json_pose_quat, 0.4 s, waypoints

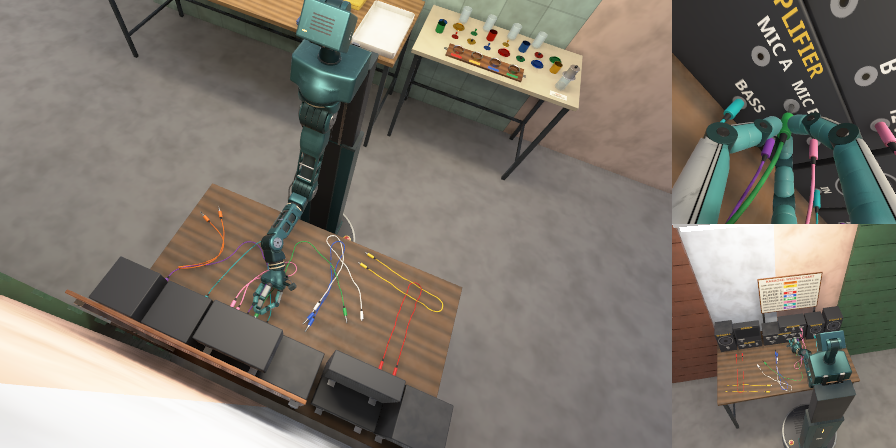R 633 54 101, 97 0 -23, 11 -87 49, 8, tips 0 -11 151, 11 7 152, -10 6 151. Base. Camera 870 305 1374, -47 -10 -88, -39 91 11
{"arm": {"position": [0.633, 0.054, 0.101], "rotation": [0.161, 0.758, 0.202, 0.598], "gripper": 0.008, "thumb": [0.000, -0.011, 0.151], "index": [0.011, 0.007, 0.152], "middle": [-0.010, 0.006, 0.151]}, "base": [0.000, 0.000, 0.000]}

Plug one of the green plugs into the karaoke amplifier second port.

{"arm": {"position": [0.638, 0.054, 0.102], "gripper": 0.014, "thumb": [0.000, 0.009, 0.139], "index": [-0.016, -0.009, 0.131], "middle": [0.017, -0.008, 0.131]}}
